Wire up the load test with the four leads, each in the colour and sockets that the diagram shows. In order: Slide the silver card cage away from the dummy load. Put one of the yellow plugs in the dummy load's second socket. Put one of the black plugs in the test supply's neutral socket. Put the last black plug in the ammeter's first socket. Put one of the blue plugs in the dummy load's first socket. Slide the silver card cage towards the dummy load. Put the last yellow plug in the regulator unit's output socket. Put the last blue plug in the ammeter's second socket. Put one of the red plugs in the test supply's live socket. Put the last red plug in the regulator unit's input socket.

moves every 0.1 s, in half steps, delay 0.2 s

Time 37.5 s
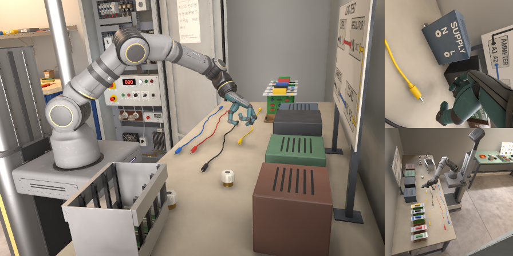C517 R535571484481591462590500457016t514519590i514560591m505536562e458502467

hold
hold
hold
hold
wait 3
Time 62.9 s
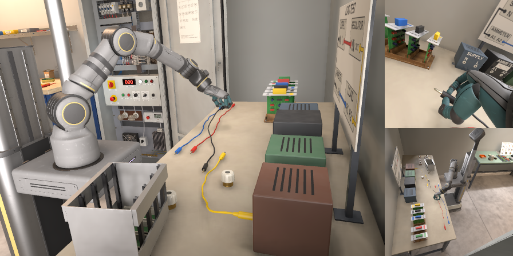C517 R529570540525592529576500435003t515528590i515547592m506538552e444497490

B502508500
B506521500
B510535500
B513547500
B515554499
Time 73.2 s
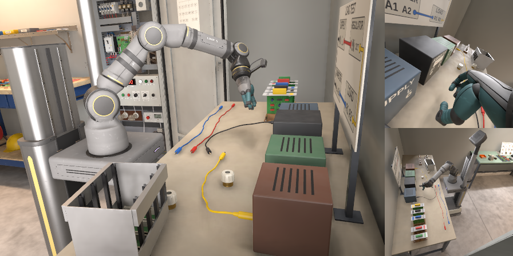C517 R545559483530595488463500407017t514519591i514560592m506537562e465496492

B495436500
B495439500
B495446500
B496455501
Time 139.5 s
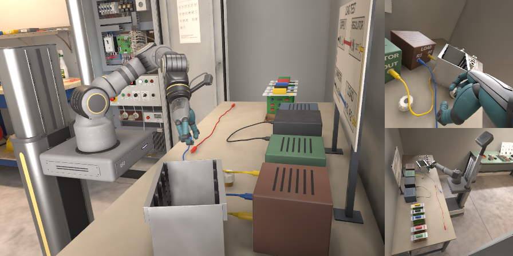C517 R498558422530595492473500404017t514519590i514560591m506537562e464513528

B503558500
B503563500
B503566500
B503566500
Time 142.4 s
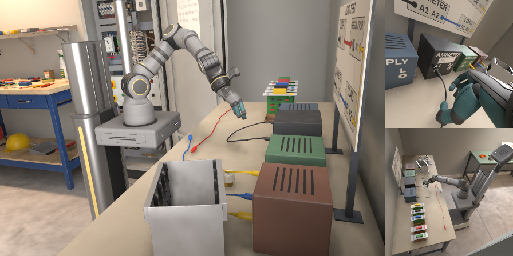C517 R536565481531595508525500403017t514519590i514560591m506537562e482493567

R457524516499454498500
R453522517499454498500
R449520518500454500500
R447520519500454500500
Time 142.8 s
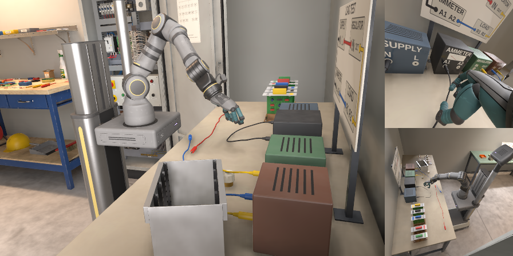C517 R530569483529594517550500414017t514519590i514560591m506537562e472486557

R445518519502454499500
R443516520502454499500
R441514520502456499500
R441512520502456499500e504504478
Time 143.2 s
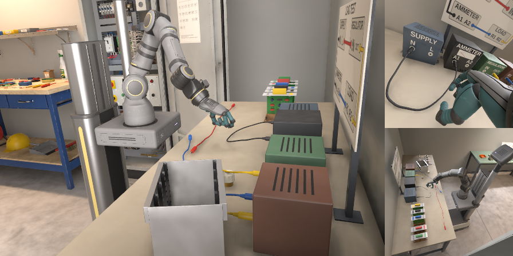C517 R520573487524594525573500431017t514519590i514560591m506537562e468484551

R441510520502456499500
R441510520503454501500
R441510520503454501500
R441510520503454501500
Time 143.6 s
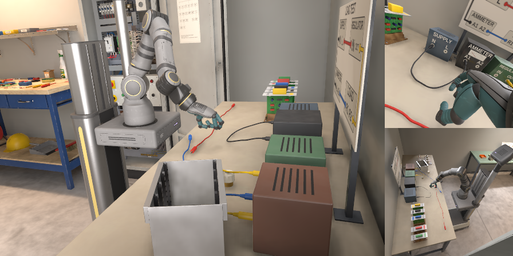C517 R509575491517594531589499454017t514519590i514560591m506537562e468485547

R443510520502456499500
R448510521502460499500
R457508516502468499500
R468506512503476501500
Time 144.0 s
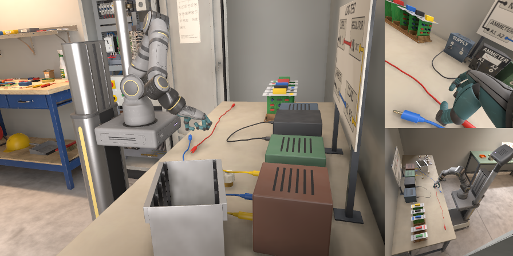C517 R499577495507593535598500480017t514519590i514560591m506537562e469486542

R483502505501486502500
R492500502500492500500
R498500501500498500500
hold
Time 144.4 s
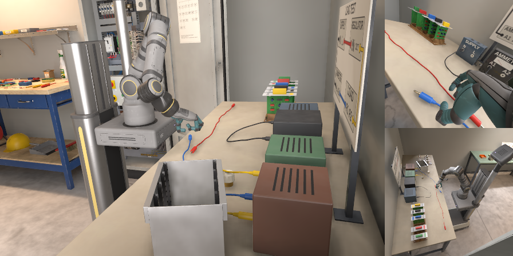C517 R493578497502593536600500494017t514519590i514560591m506537562e470487540

hold
hold
R502508514500498500500
R503518530500496500500
R504532547500494500500e504498513
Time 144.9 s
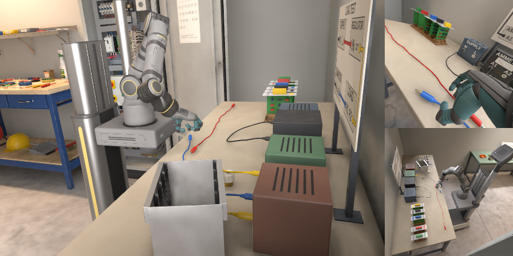C517 R493578498502593536600500495017t514519590i514560591m506537562e470487540

R504542553500494500500e512502511
R502546541
R501542523
R500528506
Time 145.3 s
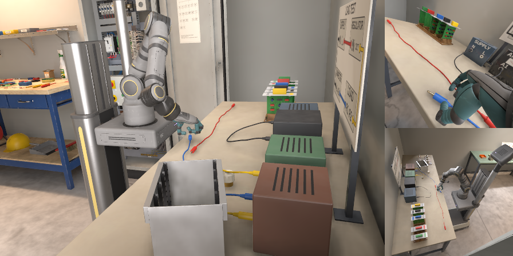C517 R493585507501593536600500498017t514519590i514560591m506537562e471487542

hold
hold
hold
Rt500504500i500495500
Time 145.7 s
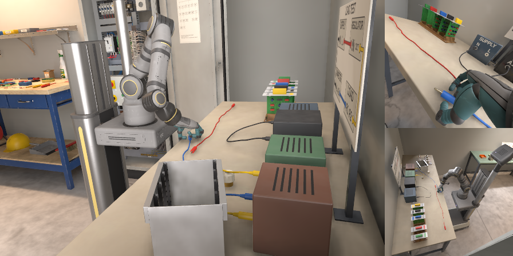C517 R493588507501593536600500498017t514519590i514560591m506537561e473488541

hold
Ri500495500
Rt500503500i500495500
Ri500495500
Rt500502500i500495500
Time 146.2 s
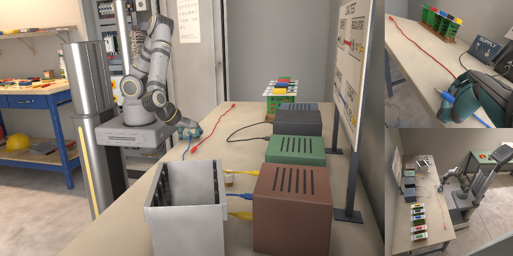C517 R493588507501593536600500498010t514523590i515555591m506537561e473488541

Rt500503500i500495500
Rt500503500i500495500
Rt500498500i500497500
Rt501507496i502492495m499500500
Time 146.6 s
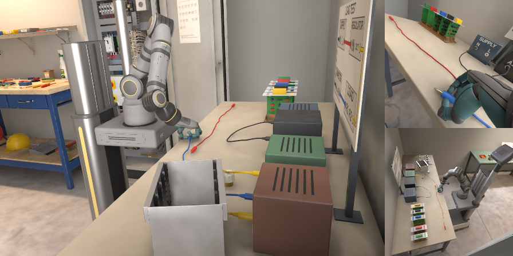C517 R493588507501593536600500498005t514526591i515549592m506537561e473488541

Rt502517491i503485489m500500498
Rt504524485i505481483m500500497
Rt503522486i504481485
Rt503520489i504483488m500500497
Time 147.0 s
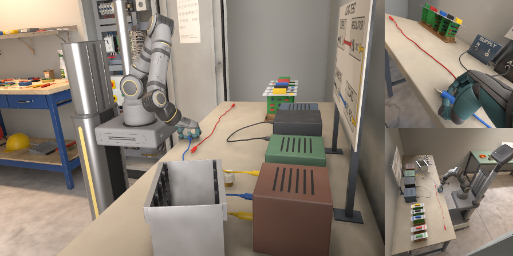C517 R493589507501593536600500498002t515527589i516546590m505537560e473489541

Rt502516492i503485491
Rt502512495i503488494m500500497
Rt501510495i502490494
Rm500500498
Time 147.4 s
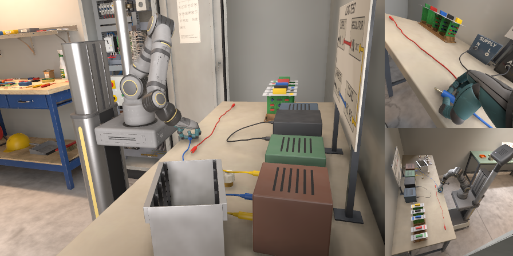C517 R493589507501593536600500498001t515528590i516547591m506537556e473489540

R502490499500502500500m500500498
R501470497500506500500
R504444492500514500500
R510422484498526501500
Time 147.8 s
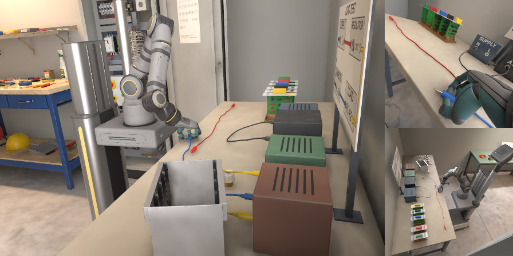C517 R493588507501593536600500498002t514528590i517547591m506537554e471487542

R516414476498536501500
R520416469498540501500
R523424466501542502500
R524430463501544502500
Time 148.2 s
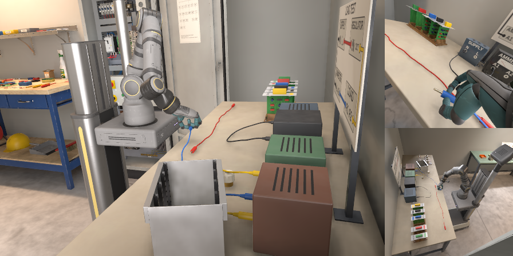C517 R495574504506594534598500481002t514528590i517547591m506537553e453479549

R524430463500544500500
R525426461497544499500
R525426461497544499500
R528430462498544501500
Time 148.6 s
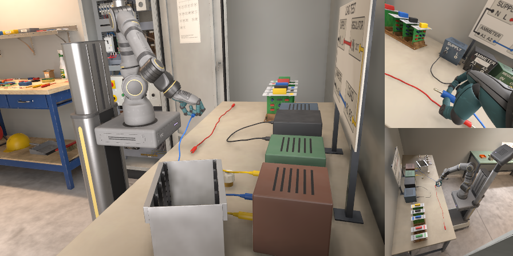C517 R500561498514594532590501456002t514528590i517547591m506537553e431478549

R527440460498544501500
R531454459498544501500t503510496m500501499
R532470456498544501500
R535484451500544500500
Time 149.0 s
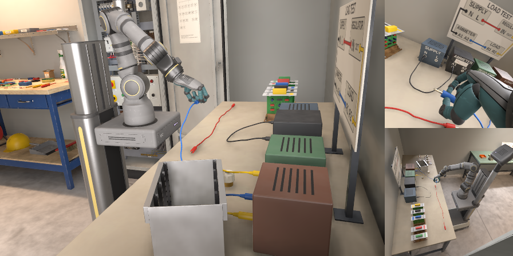C517 R504549491522594525575500433002t514528590i517547591m506537553e429478553

R536498449500544500500
R540514446501544502500
R541526443499544503500t502512495i501488493
R542532441499544503500
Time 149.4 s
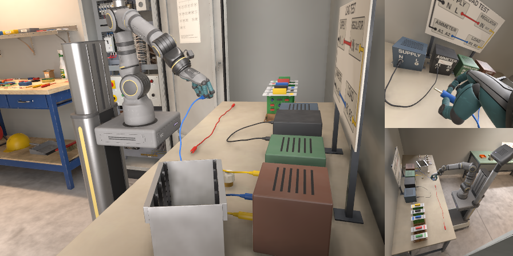C517 R511547482527595518554500416003t515527590i517547591m506538552e438477552

R540536441498544501500t503514493i502486491
R541538443498544501500t503517491i502484489
R540542446498544501500t503519489i503483487
R540544448498544501500t503521487i504481485
